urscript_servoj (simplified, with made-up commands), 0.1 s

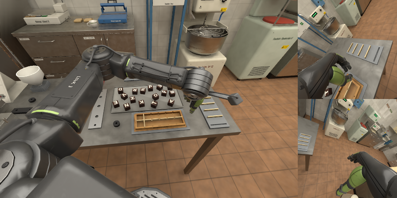R joints 143 78 -97 102 95 -98 24, 391 -413 348, 0 0 -100, 100 0 0, 96, tips 15 -12 123, 21 106 124, 4 106 125, -13 107 122, -28 104 102. L joints 91 24 -90 111 56 -87 87, 470 16 86, -3 0 -100, -100 2 3, 13, tips 15 -33 124, 24 -61 125, 6 -61 125, -10 -40 66, -22 -39 59. Torso joints 402. Base. Head 27 47. Camera 94 34 491, 61 31 -73, 45 -89 0
right: servoj([2.5007, 1.3626, -1.6927, 1.7774, 1.6605, -1.7123, 0.4176])
right: rq_move(0)
right: set_thumb([0.015, -0.012, 0.123])
right: set_index([0.021, 0.106, 0.124])
right: set_middle([0.004, 0.106, 0.125])
right: set_ring([-0.013, 0.107, 0.122])
right: set_little([-0.028, 0.104, 0.102])
left: servoj([1.5904, 0.4120, -1.5740, 1.9416, 0.9752, -1.5268, 1.5244])
left: rq_move(219)
left: set_thumb([0.015, -0.033, 0.124])
left: set_index([0.024, -0.061, 0.125])
left: set_middle([0.006, -0.061, 0.125])
left: set_ring([-0.010, -0.040, 0.066])
left: set_little([-0.022, -0.039, 0.059])
set_torso([0.402])
set_base([0.000, 0.000, 0.0000])
set_head([0.4631, 0.8122])

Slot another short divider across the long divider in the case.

right: servoj([2.5044, 1.3553, -1.6901, 1.7691, 1.6638, -1.7178, 0.4175])
left: servoj([1.5917, 0.1646, -1.5911, 1.6769, 0.9639, -1.6553, 1.7331])
left: set_thumb([0.015, -0.032, 0.124])
left: set_index([0.023, -0.061, 0.125])
left: set_middle([0.006, -0.062, 0.125])
set_torso([0.398])
set_base([0.000, 0.000, 0.0002])
